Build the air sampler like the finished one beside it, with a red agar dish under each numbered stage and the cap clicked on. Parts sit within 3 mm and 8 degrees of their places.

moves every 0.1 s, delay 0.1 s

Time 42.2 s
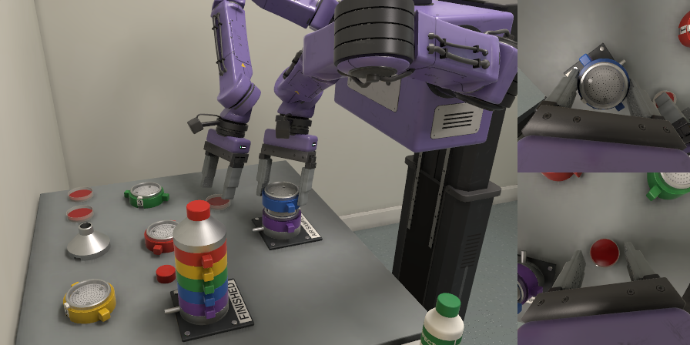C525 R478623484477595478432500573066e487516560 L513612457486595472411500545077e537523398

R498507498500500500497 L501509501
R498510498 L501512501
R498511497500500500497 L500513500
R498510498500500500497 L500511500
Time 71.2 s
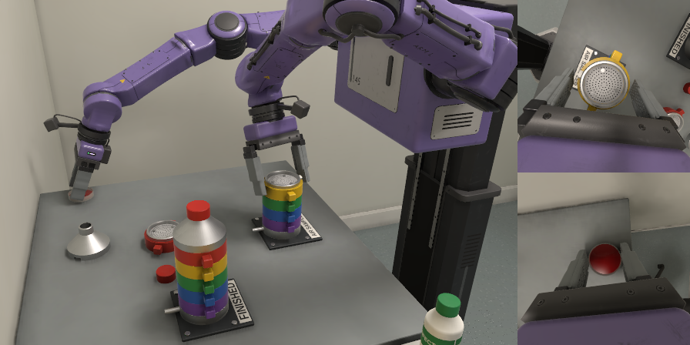C525 R397628492464592486463500593053e482548544 L514606457522592468417500444094e535512410

hold
hold
L500501500
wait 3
L499493502
L497486504
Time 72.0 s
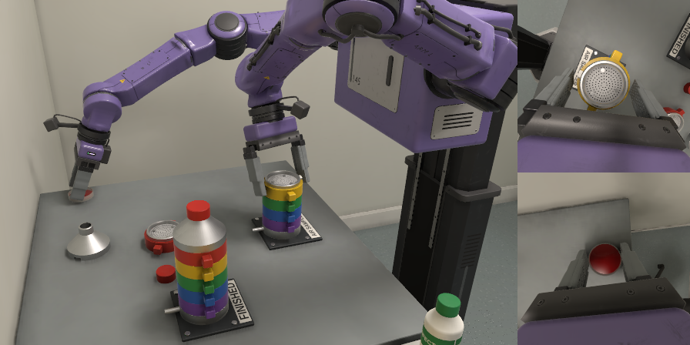C525 R397628492464592486463500593053e482548544 L514606457522592468417500444094e535512410

L494480505500503500500
L491478503500508500500
L490482498500514500500
L489486493500519500500
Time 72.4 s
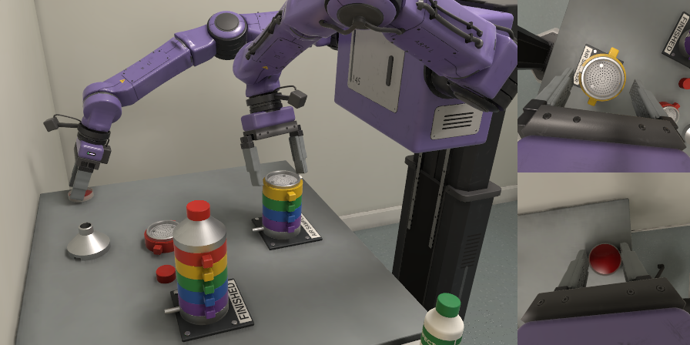C525 R397628492464592486463500593053e482548544 L512599458520592467414500449094e536508412

L489492490500522500500
L489495488500524500497
L490499487501524500500
L489500486501524500500
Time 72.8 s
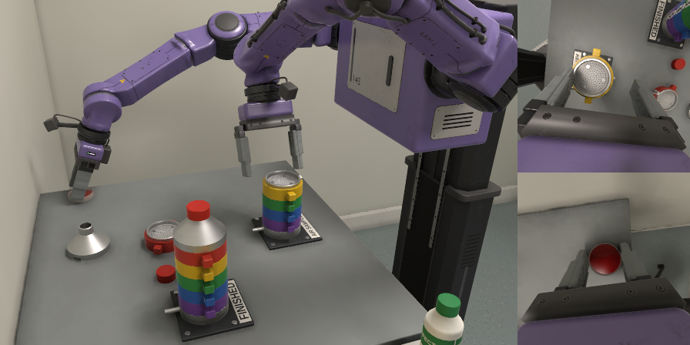C525 R397628492464592486463500593053e482548544 L508596455511592463404500473090e539505411

L490501486501524500500
L489501487500524500500
L490501487500524500500e509493493
L489502488500523500500
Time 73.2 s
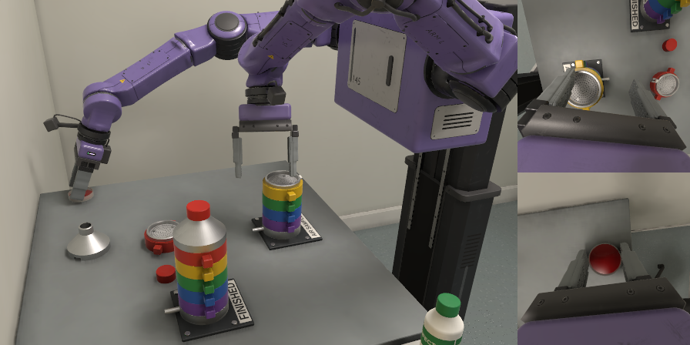C525 R397628492464592486463500593053e482548544 L504597450500593462400501501091e542503408

L489502489501523500500
L489503489501523500500
L488503490501524500500
L488504490501524500497
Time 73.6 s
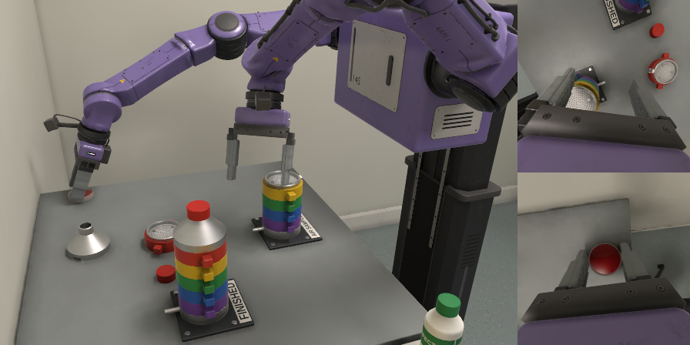C525 R397628492464592486463500593053e482548544 L501598446490593465404501529091e544502405

L487504491501524500500
L488504491500524500500
L487504492500524500500
L487505492500524500500
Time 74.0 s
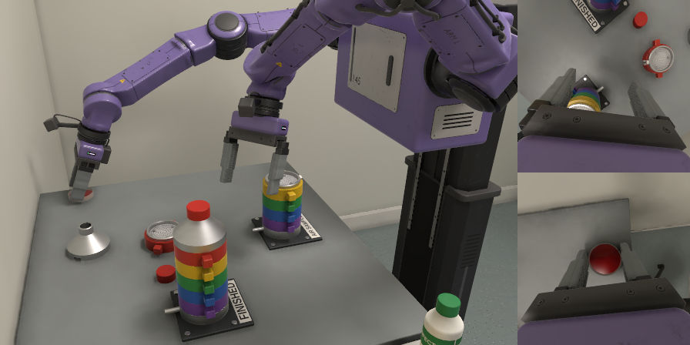C525 R397628492464592486463500593053e482548544 L496599443481593470417501555088e547503400

L487505493501523500500
L487505493501523500500
L487505494501523499500
R500499500 L487505495500524499500
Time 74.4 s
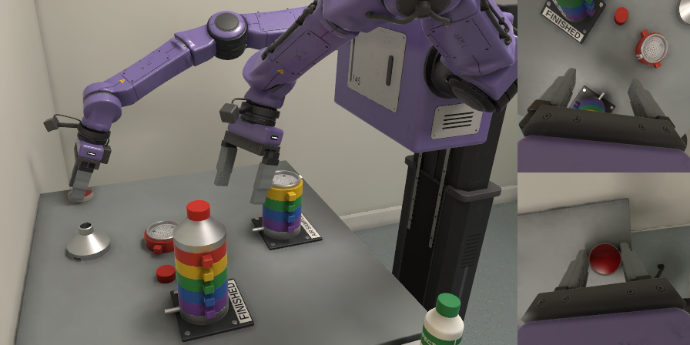C525 R397628492464592486463500593053e482548544 L492601440473594477435500576088e549505396

R502493499 L486505495500524499500
R505485498500499500500 L486505495500524500500
R511473497500498500500 L486505496501524500500
R519465494500497500500 L487505497501524500500
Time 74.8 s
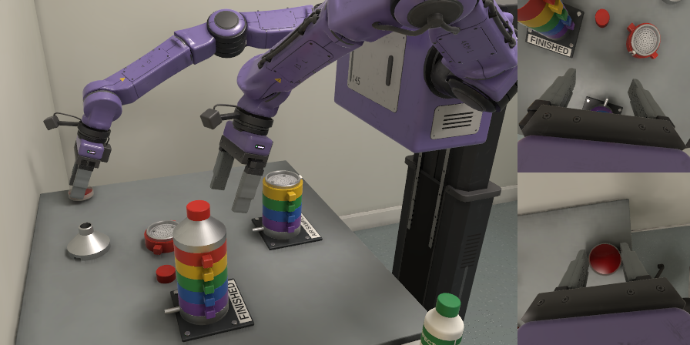C525 R398625492464592486462500593053e482544546 L487603439469594486460501592088e551508392

R533461490500494500500e502454524 L487505497500524500500
R546463486500491500500e505451524 L487505498500523500500
R556470483500489500500 L487505499500523499500
R562476480500488499500 L487505499500524499500
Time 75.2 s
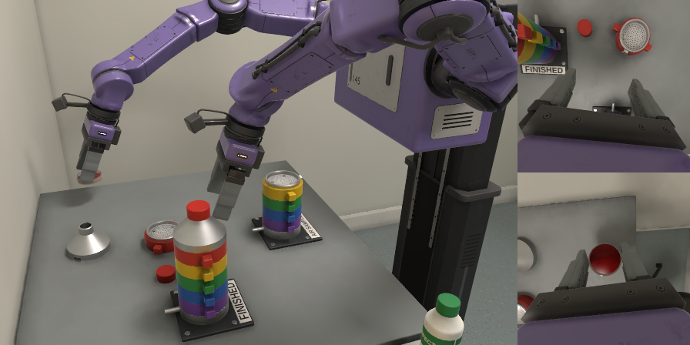C525 R409612488464592483455500590053e483528554 L482605438467594495487501599088e552511389

R565482479500487499500 L487504500500524499500
R566485479500487499500 L487504500500524500500
R567487479500486499500 L487504501500524500500
R567486478500486499500 L487504502500524500500
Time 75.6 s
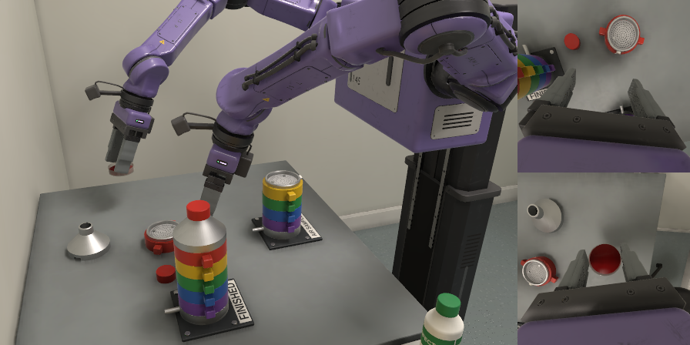C525 R431606481467592478443500582053e487517559 L478606438468595505516501599088e551514387

R567486478500486499500 L486504503500524499500
R567486478500487499500 L486504504500524499500
R567487478500487499500 L486504504500524499500
R567487478500487499500 L486504505500524500500
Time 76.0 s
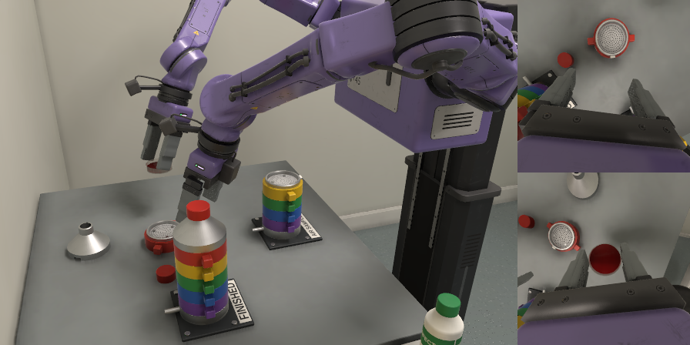C525 R453601474471592473431500572053e490510560 L473608439472595513543500590088e549519387

R567487478500486500500 L486504505500524500500
R567487479500486500500e510482487 L486504505500524500500
R567488479500486500500 L486505505500524500500
R567489478500486499500 L485506506500524500500
